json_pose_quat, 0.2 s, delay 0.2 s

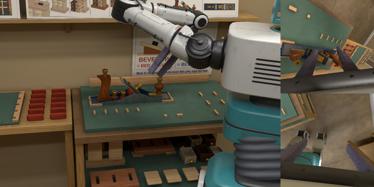R 269 -200 301, 0 0 -100, 0 -100 0, 128. L 270 421 188, -25 53 -81, -80 35 48, 61. Base. Camera -977 162 682, 88 23 -42, 27 -96 4
{"right": {"position": [0.269, -0.200, 0.301], "rotation": [0.000, -1.000, 0.000, 0.001], "gripper": 0.128}, "left": {"position": [0.270, 0.421, 0.188], "rotation": [0.028, -0.479, 0.822, 0.307], "gripper": 0.061}, "base": [0.000, 0.000, 0.000]}

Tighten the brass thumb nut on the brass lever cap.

{"right": {"position": [0.269, -0.200, 0.302], "rotation": [0.000, -1.000, 0.000, 0.000]}, "left": {"position": [0.261, 0.375, 0.184], "rotation": [0.014, -0.492, 0.843, 0.218]}}
